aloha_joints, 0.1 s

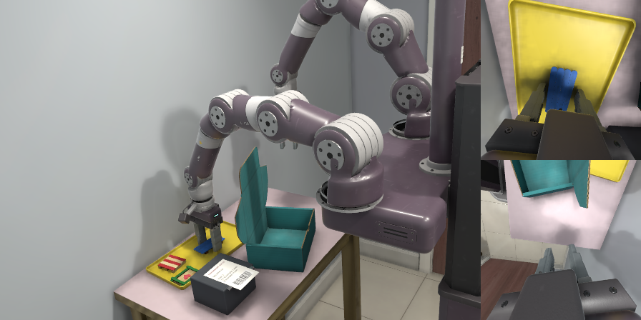R joints -1 25 18 103 0 33 -110, 445 -181 232, 1 0 -100, 94 35 1, 30. L joints -8 77 5 65 -1 33 -87, 551 120 18, 0 1 -100, -100 9 0, 55. Torso joints 805. Base. Camera -319 947 777, 60 -70 -39, -79 -61 -12
[-0.142, 1.349, 0.080, 1.138, -0.010, 0.573, -1.515, 0.59, -0.019, 0.440, 0.315, 1.804, 0.005, 0.568, -1.914, 0.31, 0.805, 0.000, 0.000, 0.000]

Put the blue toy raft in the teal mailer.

[-0.142, 1.352, 0.078, 1.134, -0.010, 0.578, -1.524, 0.39, -0.019, 0.440, 0.314, 1.804, 0.005, 0.569, -1.914, 0.31, 0.805, 0.000, 0.000, 0.000]
